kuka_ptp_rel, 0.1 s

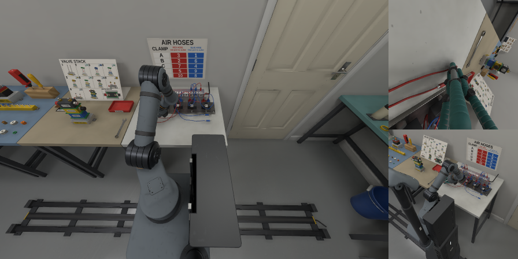R joints 61 38 45 108 43 64 46, 292 -503 876, 71 -1 -70, 37 86 35, 15. Torso joints 721. Base. Head -89 52. Camera -59 93 1548, 1 -61 -79, -100 -1 0

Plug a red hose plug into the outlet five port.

PTP_REL {A1 0.33, A2 -1.42, A3 -3.00, A4 -1.48, A5 -3.56, A6 0.02, A7 2.97}
GRIP(0.0)
